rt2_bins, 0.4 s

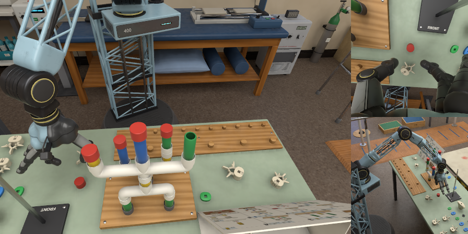R 661 -443 866, -1 0 -100, -34 -94 1, 56, tips 0 -40 176, 30 124 157, 0 39 178, -30 125 157. Base. Camera 1156 -356 1421, -63 37 -69, 49 87 2

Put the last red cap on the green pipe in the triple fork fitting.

0 129 123 70 128 129 121 161 128 128 128 128 128 128 128 128 128 128 128 128 128 128 128
